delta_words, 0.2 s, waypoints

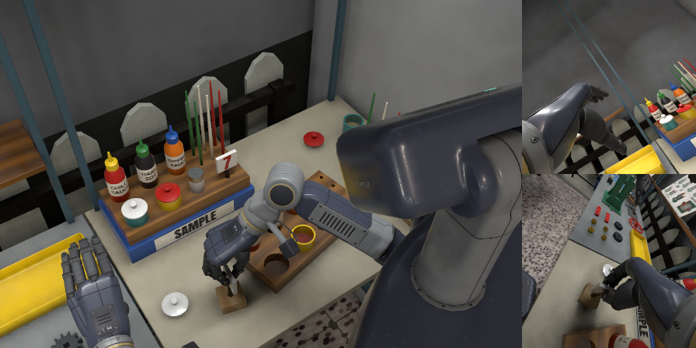R -61 974 601, 0 100 0, -94 0 -33, 4, tips 14 37 124, 24 54 126, 6 57 125, -10 40 65, -21 39 58. L -256 816 506, -35 50 79, 20 87 -46, 96, tips 15 12 123, 21 -106 124, 4 -106 125, -13 -107 122, -28 -104 102. Base. Camera 1070, 0 75 66, 100 0 0

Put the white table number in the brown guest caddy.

R up 20 close 4t502518494i497490496m499493496r500500497l501500498 L right 0t500500500i500500500m500500500 B500500500
